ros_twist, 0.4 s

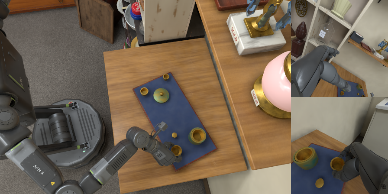R 570 -480 48, 57 9 -81, 16 -99 1, 25, tips 15 19 124, 16 74 125, 6 44 66, -10 41 58, -21 40 53. L 383 154 548, 42 -83 -36, -90 -43 -6, 96, tips 15 12 123, 21 -106 124, 4 -106 125, -13 -107 122, -28 -104 102. Camera 389 -572 1041, 14 35 -93, 93 -36 1

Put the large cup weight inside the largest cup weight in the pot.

right_twist: {linear: {x: 0.002, y: 0.001, z: 0.021}, angular: {x: 0.00, y: 0.00, z: 0.00}}
right_gripper: {position: 0.010}
right_thumb: {thumb_x: 0.000, thumb_y: 0.000, thumb_z: 0.000}
right_index: {index_x: 0.000, index_y: 0.000, index_z: 0.000}
right_middle: {middle_x: 0.000, middle_y: 0.003, middle_z: -0.006}
right_ring: {ring_x: -0.001, ring_y: 0.001, ring_z: -0.002}
right_little: {little_x: -0.001, little_y: 0.003, little_z: -0.005}
left_twist: {linear: {x: 0.000, y: 0.000, z: 0.000}, angular: {x: 0.00, y: 0.00, z: 0.00}}
left_gripper: {position: 0.096}
left_thumb: {thumb_x: 0.000, thumb_y: 0.000, thumb_z: 0.000}
left_index: {index_x: 0.000, index_y: 0.000, index_z: 0.000}
left_middle: {middle_x: 0.000, middle_y: 0.000, middle_z: 0.000}
left_ring: {ring_x: 0.000, ring_y: 0.000, ring_z: 0.000}
left_little: {little_x: 0.000, little_y: 0.000, little_z: 0.000}
